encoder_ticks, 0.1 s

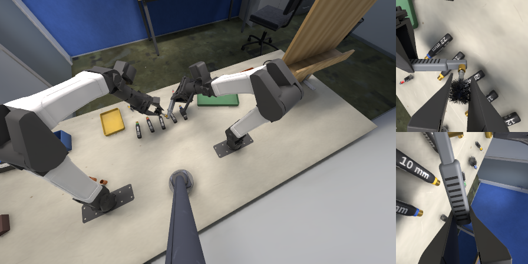R joints 15 -15 146 -6 68 60, 366 -117 100, 64 55 -53, 21 54 81, 21. L joints 39 16 93 55 67 77, 299 -31 127, -4 -46 -89, -58 74 -35, 27. Camera -102 -28 626, 42 -20 -88, -43 -90 0
2215,1883,3706,1980,2822,2725,21,2494,2231,3103,2674,2815,2924,27

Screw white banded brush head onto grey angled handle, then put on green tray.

2215,1883,3706,1980,2824,2728,16,2495,2224,3113,2628,2801,2699,25
